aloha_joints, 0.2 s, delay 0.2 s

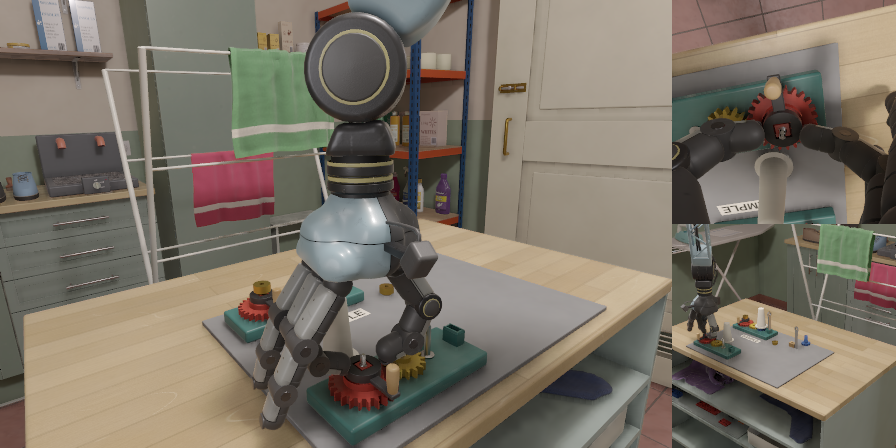R joints 18 44 21 111 -27 30 -31, 673 -5 918, -1 2 -100, 60 80 1, 30, tips 0 -29 158, 30 100 175, 0 24 160, -30 95 176. Torso joints 605. Camera 502 322 1163, 50 -83 -26, -86 -51 -3
[0.309, 0.774, 0.370, 1.932, -0.476, 0.531, -0.543, 0.20, 0.000, -0.029, 0.158, 0.030, 0.100, 0.175, 0.000, 0.024, 0.160, -0.030, 0.095, 0.176, 0.605]

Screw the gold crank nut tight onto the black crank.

[0.326, 0.748, 0.389, 1.934, -0.465, 0.558, -0.563, 0.29, 0.000, -0.035, 0.158, 0.030, 0.119, 0.161, 0.000, 0.033, 0.160, -0.030, 0.119, 0.161, 0.605]
